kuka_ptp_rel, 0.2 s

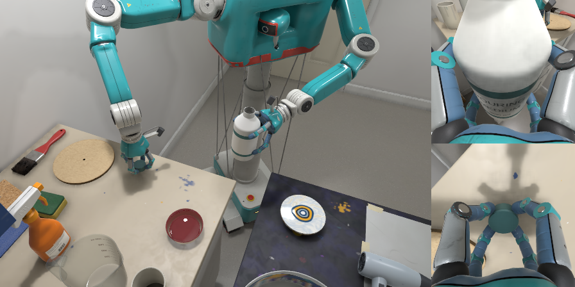R joints 20 97 -55 94 -84 53 -140, 306 -610 39, 0 0 -100, 80 -60 0, 34, tips 0 -23 123, 24 0 122, 0 24 123, -24 0 123. L joints 69 0 -87 67 -120 -1 -35, 395 -277 126, 11 -96 -27, -68 -27 68, 102, tips 0 58 123, 58 0 123, 0 -58 124, -58 0 124. Torso joints 582. Camera 953 -634 760, -64 29 -72, 40 92 2

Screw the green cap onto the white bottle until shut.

R: PTP_REL {A1 1.81, A2 3.90, A3 2.00, A4 6.51, A5 0.18, A6 2.52, A7 -0.44}
R: GRIP(19.3)
L: PTP_REL {A1 0.08, A2 -0.06, A3 -0.09, A4 -0.10, A5 0.05, A6 -0.07, A7 0.06}
L: GRIP(87.5)
